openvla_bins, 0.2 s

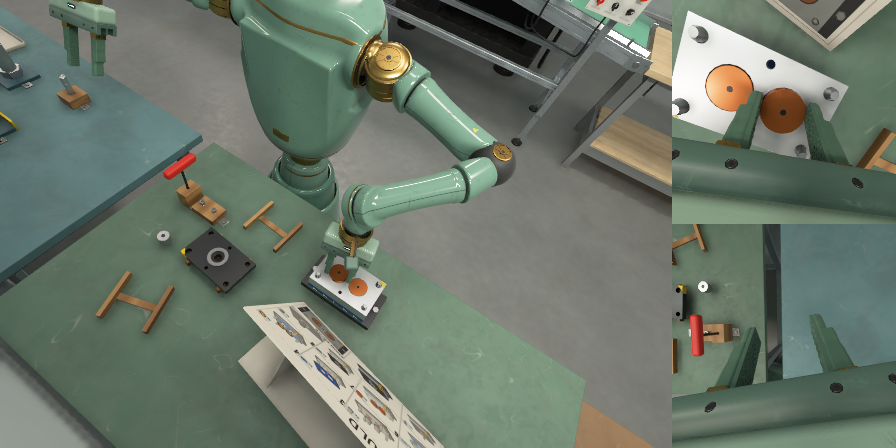R -527 -335 715, -31 82 48, -91 -40 10, 51. L 7 112 787, -23 71 67, -91 -39 10, 44. Base. Camera 798, 14 -54 -83

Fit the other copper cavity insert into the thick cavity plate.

128 128 128 128 128 128 117 128 128 128 128 128 128 136 128 128 128
